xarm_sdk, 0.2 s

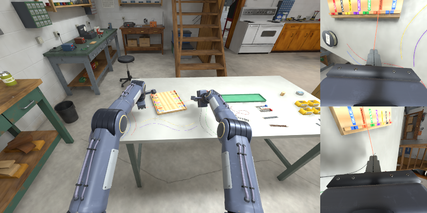R 855 -232 56, 75 21 -62, 62 10 78, 0. L 752 147 60, 37 3 -93, -90 -25 -37, 0. Camera 61 2 627, 78 2 -63, 3 -100 0
right.set_servo_cartesian([855.4, -232.1, 56.4, 128.6, -3.0, 103.2])
right.set_gripper_position(0)
left.set_servo_cartesian([752.3, 147.1, 59.6, -158.3, -3.8, -75.9])
left.set_gripper_position(0)

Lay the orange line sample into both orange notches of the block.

right.set_servo_cartesian([869.7, -232.3, 42.3, 123.6, -3.0, 104.0])
right.set_gripper_position(30)
left.set_servo_cartesian([758.3, 145.8, 46.4, -156.0, -4.8, -75.1])
left.set_gripper_position(29)
